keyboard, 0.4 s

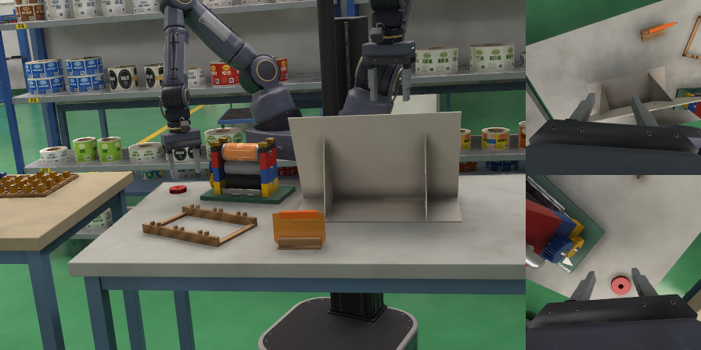R -271 488 1940, 3 100 -6, -92 1 -40, 66. L 274 242 1528, 0 100 0, -85 0 52, 66. Base. Camera 565, -2 26 97, 100 8 0

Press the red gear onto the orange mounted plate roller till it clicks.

R> a22 f12 w9 i18 e19 j4
